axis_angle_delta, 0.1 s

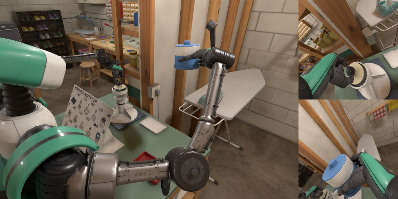R 625 -152 522, 8 93 -37, 100 -9 -1, 91, tips 15 -11 123, 20 95 126, 3 95 126, -13 93 122, -28 94 107. L 586 331 266, -1 1 -100, -98 -22 1, 14, tips 16 -27 124, 14 -69 125, 6 -43 71, -10 -40 63, -21 -40 57. Base. Camera -12 -542 738, 61 61 -50, 71 -71 0

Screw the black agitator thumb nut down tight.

right position: -0.1 0.0 0.1; rotation: 0.86 -0.50 -0.08 0.1; gripper: 7.6; thumb: 0.2 3.5 0.4; index: 0.0 -2.0 0.1; middle: 0.1 -1.2 -0.1; ring: 0.0 -0.4 0.0; little: 0.0 0.1 0.0
left position: -0.1 0.0 0.0; rotation: -0.02 0.00 -1.00 25.0; gripper: 0.0; thumb: 0.0 -1.3 -0.3; index: 0.3 1.7 -0.5; middle: 0.0 0.0 -0.2; ring: 0.0 0.0 -0.1; little: 0.0 0.0 -0.2
base: 0.0 0.0 0.0
